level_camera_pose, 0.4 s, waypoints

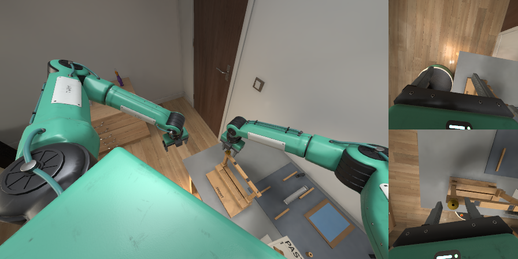R 189 667 399, 1 100 1, 71 -1 -70, 56. L -95 621 409, -9 98 15, 89 1 46, 97. Base. Head 32 50. Camera 933, 0 77 64, 100 0 0
R547667350501600501571499430056 L476655352491598515589501546097 B500500500 E500500

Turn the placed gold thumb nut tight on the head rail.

R547667350502600501600498506056
